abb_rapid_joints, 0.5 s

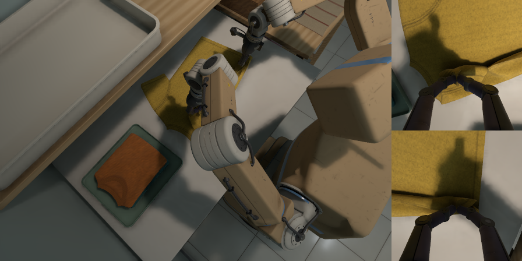R joints 140 15 -122 96 -63 31 -107, 455 -171 35, 13 2 -99, 12 -99 0, 0, tips 0 -9 144, 0 7 144. L joints 144 1 -128 85 -57 43 -113, 461 114 56, 11 1 -99, -29 -96 -4, 0, tips 0 8 143, 0 -7 144. Torso joints 275. Base. Camera 194 380 826, 27 -24 -93, -78 -63 -6
T_ROB_R: MoveAbsJ [140.1,14.8,-122.1,96.3,-63.4,31.5,-107.4], vmax, fine, tool0;
T_ROB_R: g_MoveTo 0.0;
T_ROB_R: Set_thumb [0.0,-9.1,143.9];
T_ROB_R: Set_index [0.0,7.2,144.0];
T_ROB_L: MoveAbsJ [144.0,0.5,-127.5,85.4,-57.1,42.8,-113.4], vmax, fine, tool0;
T_ROB_L: g_MoveTo 0.0;
T_ROB_L: Set_thumb [0.0,8.1,143.1];
T_ROB_L: Set_index [0.0,-6.7,143.6];
Set_torso [275.4];
Set_base [0.0,0.0,0.0];

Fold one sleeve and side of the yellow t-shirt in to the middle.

T_ROB_R: MoveAbsJ [139.6,14.6,-122.2,96.0,-63.2,31.1,-107.3], vmax, fine, tool0;
T_ROB_R: g_MoveTo 0.3;
T_ROB_R: Set_thumb [0.0,2.6,138.2];
T_ROB_R: Set_index [0.0,-10.9,134.5];
T_ROB_L: MoveAbsJ [142.8,0.3,-128.7,85.4,-55.8,41.9,-116.1], vmax, fine, tool0;
T_ROB_L: Set_thumb [0.0,-19.0,125.4];
T_ROB_L: Set_index [0.0,32.1,113.7];
